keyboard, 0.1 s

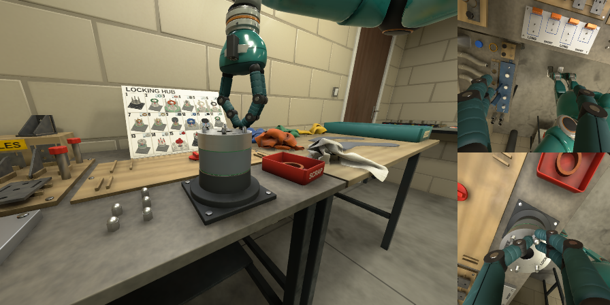R 24 17 316, 0 100 0, 87 0 -48, 1, tips 0 -9 146, 12 9 147, -12 10 147. L -460 -247 -171, 0 100 0, 77 0 64, 126, tips 0 75 145, 12 -74 147, -12 -74 147. Base. Head -40 15. Camera 1016, 0 26 97, 100 0 0

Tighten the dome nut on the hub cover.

R> w1 e12 x1
